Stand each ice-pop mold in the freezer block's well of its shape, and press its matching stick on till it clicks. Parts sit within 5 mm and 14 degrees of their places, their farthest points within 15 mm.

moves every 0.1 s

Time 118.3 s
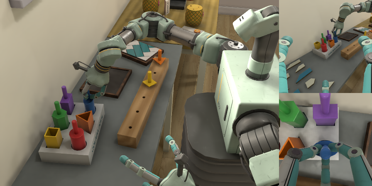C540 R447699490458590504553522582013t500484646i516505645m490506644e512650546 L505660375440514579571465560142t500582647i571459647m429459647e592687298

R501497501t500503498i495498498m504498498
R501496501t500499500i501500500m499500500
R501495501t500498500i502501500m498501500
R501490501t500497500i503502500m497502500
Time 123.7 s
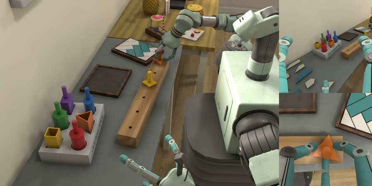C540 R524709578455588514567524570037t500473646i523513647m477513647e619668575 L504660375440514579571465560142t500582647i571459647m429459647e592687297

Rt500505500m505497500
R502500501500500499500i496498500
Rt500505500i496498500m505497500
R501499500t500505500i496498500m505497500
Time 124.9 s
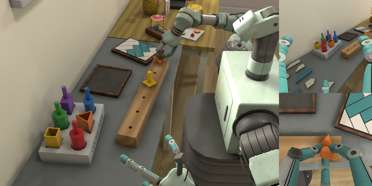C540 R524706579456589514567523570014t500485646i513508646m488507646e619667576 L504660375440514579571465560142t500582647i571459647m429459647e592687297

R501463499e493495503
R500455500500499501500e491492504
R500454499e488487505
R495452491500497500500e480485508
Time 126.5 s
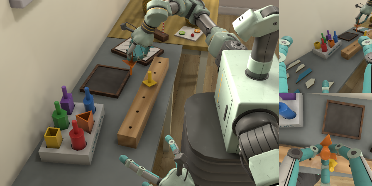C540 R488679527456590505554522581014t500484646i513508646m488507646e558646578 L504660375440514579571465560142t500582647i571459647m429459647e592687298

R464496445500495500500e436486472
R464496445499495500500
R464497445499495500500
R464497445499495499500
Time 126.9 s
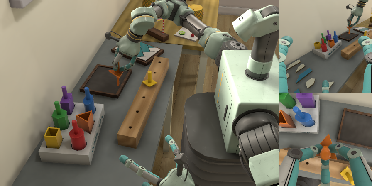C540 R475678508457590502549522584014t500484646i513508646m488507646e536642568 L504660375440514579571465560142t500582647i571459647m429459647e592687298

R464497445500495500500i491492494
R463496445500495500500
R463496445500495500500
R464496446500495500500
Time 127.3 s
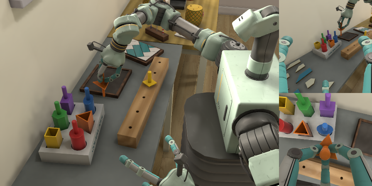C540 R461678488458591500545521587014t500484646i514507646m488507646e518639552 L504660375440514579571465560142t500582647i571459647m429459647e592687298

R465496446500495500500
R466497449499496500500t500510495i490492494
R469499454499496500500t500511495i488491493m513493493
R477503466499497500500t500512494i487491492m514492492
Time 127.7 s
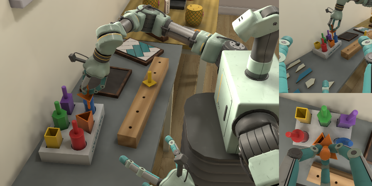C540 R449677470458591498540521589014t500484646i514507646m488507646e506637535 L504660375440514579571464560142t500582647i571459647m429459647e592687298

R487506480500497500500i486490492m515492492
R495505492t500509496i491493495m510495495
hold
hold
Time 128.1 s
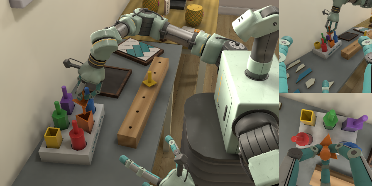C540 R446679466459591497539521590014t500484646i514507646m488507646e503638529 L504660375440514579571464560142t500582647i571459647m429459647e592687298

hold
hold
hold
hold
hold
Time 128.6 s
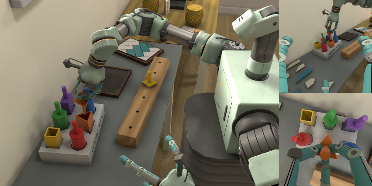C540 R446679466458591497539521590014t500484646i514507646m488507646e503638529 L504660375440514579571464560142t500582647i571459647m429459647e592687298

R502498503
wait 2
R501499501
hold
Rm509494495
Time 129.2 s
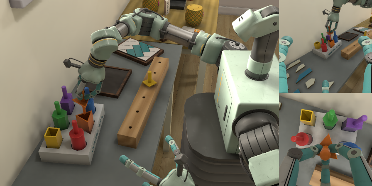C540 R446679466458591497539521590014t500484646i514507646m488507646e503638530 L504660375440514579571465560142t500582647i571459647m429459647e592687298

R501501501499500500500
R500506502498499498500
R500514502
R499524502499499498500
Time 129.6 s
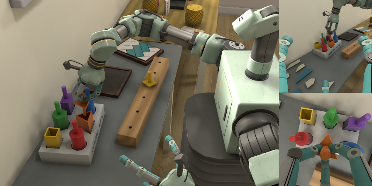C540 R446682467460592495538521590014t500484646i514507646m488506646e503640530 L504660375440514579571465560142t500582647i571459647m429459647e592687298

R500531502
R501534502
R502530501
R502523501
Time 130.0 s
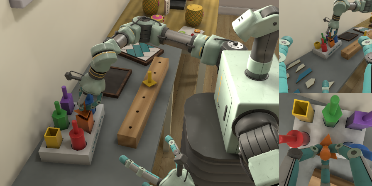C540 R446694467461592495538521590014t500484646i514507646m488506646e503647531 L504660375440514579571464560142t500582647i571459647m429459647e592687298

R502517501
R501514501
R501515501
R502518501
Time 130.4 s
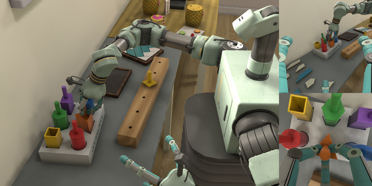C540 R446698467460591495538522590013t500484646i514507646m489506646e503651531 L505660375440514579571465560142t500582647i571459647m429459647e592687298

R502522502t500510495i489492494m511493494
R502526502t500511495i486493493m514492492e499520500
R501527502t500512494i484493492m514492491
R501526502m513493492
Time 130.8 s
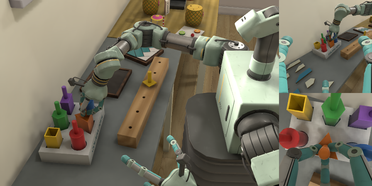C540 R447700467458590494538523590013t500483646i516504644m491504643e503654532 L505660375440514579572465560142t500582647i571459647m429459647e592687297

R500521502m512494494
R499515501
R499510501
R499505501
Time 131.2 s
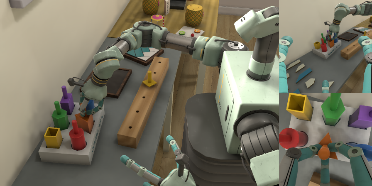C540 R446700467459591494538523590013t500483646i516504644m491504644e503653532 L505660375440514579571465560142t500582647i571459647m429459647e592687297

R500503501
hold
R501504501
hold
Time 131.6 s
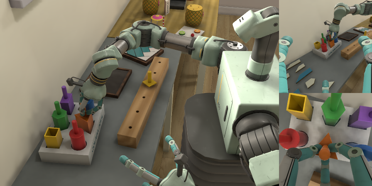C540 R446699467460592495538522590013t500484646i515506645m490505644e503652532 L504660375440514579571465560142t500582647i571459647m429459647e592687297

Rm514493492
hold
R501502501t500506498i491496497m507496497
R501499501t500501500i499500500m500500501
R501496501t500499500i501501500m499501500
R500496500t500498500i502501500m497502500
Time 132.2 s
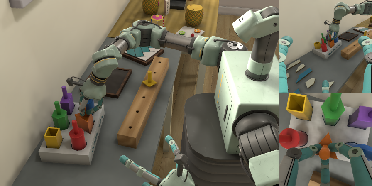C540 R446699467461592495538521590015t500482646i517506645m489505645e503652532 L504660375440514579571464560142t500582647i571459647m429459647e592687297

R501493500t500497499i503502499m497502499
R502487500t500492499i506505500m490506500
R502476501t500493500i506506501m490506501
R502463501i504505502
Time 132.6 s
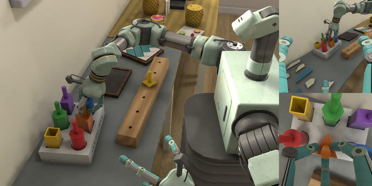C540 R446695467461592495538521590030t500475646i521510645m482510645e503649531 L504660375440514579571464560142t500582647i571459647m429459647e592687298

R507458507499499500500t500498501m495503502
R517461518498497500500
R529475531497495501500
R538489541497495501500m499501500
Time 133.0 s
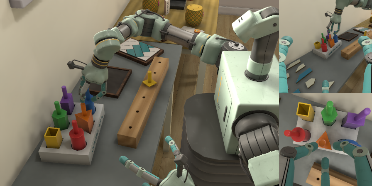C540 R450682471460592492535523591037t500473647i523513647m477513647e507642537 L504660374440514579571464560142t500582647i571459647m429459647e592687298

R543501546497495501500
R545506548497495500500
R545507547497495500500
R545506546497495500500
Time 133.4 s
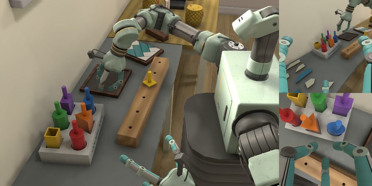C540 R466684487460591486529527592037t500473647i523513647m477513646e521646556 L504660375440514579571465560142t500582647i571459647m429459647e592687298

R545506546498495500500
R545506547498496500500
R545506547497496500500
R545506547497495500500
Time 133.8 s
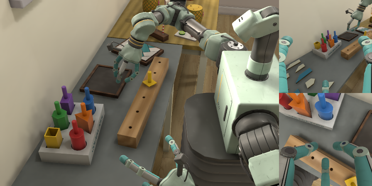C540 R481686503460590481524530592037t500473647i523513647m477513646e541650572 L504660375440514579571465560142t500582647i571459647m429459647e592687298

R545507547497495500500
R544506546498495500500
R545506546497495500500
R545506546497495500500
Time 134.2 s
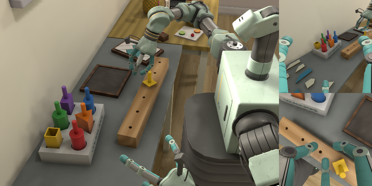C540 R497689520461589476518533593037t500473647i523513647m477513646e568653581 L505660375440514579571465560142t500582647i571459647m429459647e592687297

R544507545497495500500
R540507541498496500500
R532508533498496500500
R522509522
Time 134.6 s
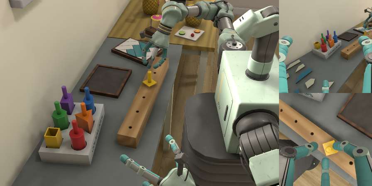C540 R511691534462588471513536592037t500473647i523513647m477513646e594654582 L505660375440514579571465560142t500582647i571459647m429459647e592687297

R512508512
R505505504
hold
R501499500500500500500
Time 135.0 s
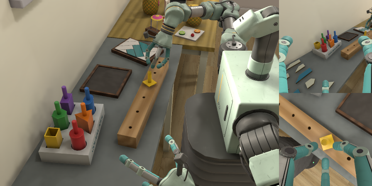C540 R514694537463588470512537592037t500473647i523513647m477513646e599654582 L504660375440514579571465560142t500582647i571459647m429459647e592687297

hold
hold
hold
hold
hold
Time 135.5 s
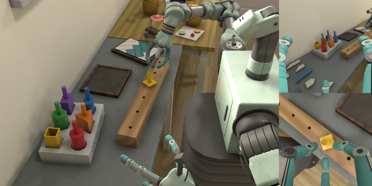C540 R514694537463588470512537592037t500473647i523513647m477513646e600654582 L504660375440514579571465560142t500582647i571459647m429459647e592687297

R500499498
hold
hold
hold
R500504498
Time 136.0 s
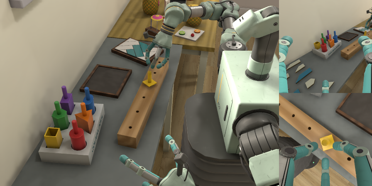C540 R514694537463588470512537592037t500473647i523513647m477513646e599654582 L504660375440514579571465560142t500582647i571459647m429459647e592687297

R498510496
R496519494
R495524494500500501500
R495526494
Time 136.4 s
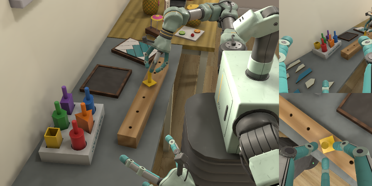C540 R512700535463588470512537592037t500473647i523513647m477513646e598654582 L504660375440514579571465560142t500582647i571459647m429459647e592687297

R495525494
R496522495
R497517496
R499510498
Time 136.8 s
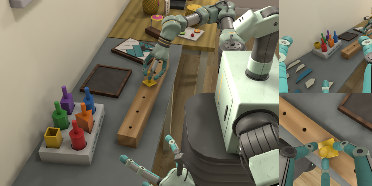C540 R510708534462587470512537592037t500473647i523513647m477513646e595654582 L504660375440514579571465560142t500582647i571459647m429459647e592687297

hold
hold
R501499499
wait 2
R500499500499500500500t500504500i496498500m504498500
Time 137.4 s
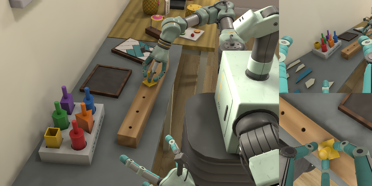C540 R510709533462587470512537592037t500473647i523513647m477513646e595654582 L504660375440514579571465560142t500582647i571459647m429459647e592687297

R500500501t500505500i495498500
Rt500505500i495498500m504498500
Rt500505500i495497500m504498500
Rt500505500i496497500m504498500
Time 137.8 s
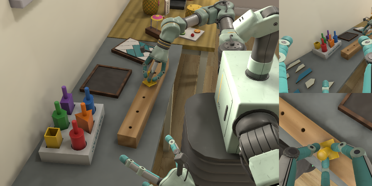C540 R510710533462587469512538592028t500478647i519511647m480511647e595654582 L504660375440514579571465560142t500582647i571459647m429459647e592687297

Rt500505500i495497500m504498500
Rt500505500i495497500m504498500
Rt500505500i495497500m504498500
Rt500501500i497499500m502499500
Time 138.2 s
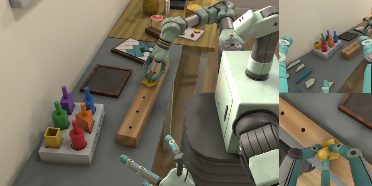C540 R510710533462587469512538592017t500484647i514508647m484509647e595654582 L504660375440514579571465560142t500582647i571459647m429459647e592687297

R501498500t500505497i493496496m506496497
R501493499t500509495i487493492m512493493
R501486499t500513493i483490489m517490490
R501474499m516491491
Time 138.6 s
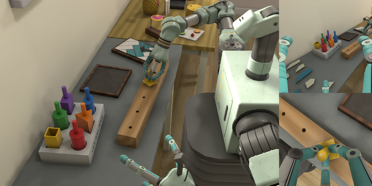C540 R510708533462587469512538592014t500485646i512507646m485508646e595654582 L504660375440514579571465560142t500582647i571459647m429459647e592687297

R501464500
R501458500i485491491
R499456498500501500500
R491457490500504499500
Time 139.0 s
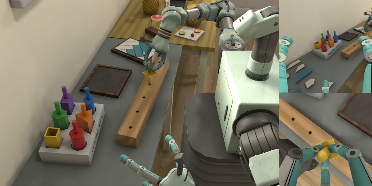C540 R510695533462587469512537592014t500486646i512507646m486508646e594654582 L505660375440514579571465560142t500582647i571459647m429459647e592687297

R481460480500506499500
R469467469500508499500
R462474462500509500500e428496494
R458479457500509500500e424491489
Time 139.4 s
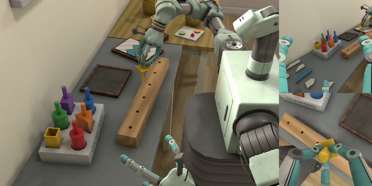C540 R500683525461588473520537591014t500486646i512507646m486508646e575653582 L504660375440514579571465561142t500582647i571459647m429459647e592687297

R457480456500509500500
R458481456500508500500
R458481457500508500500
R457481457501508500500
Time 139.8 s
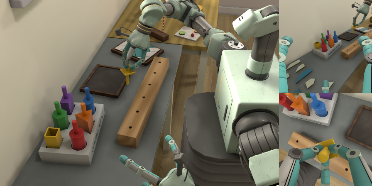C540 R485676509459588477530537588014t500486646i512507646m486508646e549649575 L504660375440514579571465560142t500582647i571459647m429459647e592687298

R457481457501509500500
R457481456500509500500
R457480456500509500500
R458481457500508500500
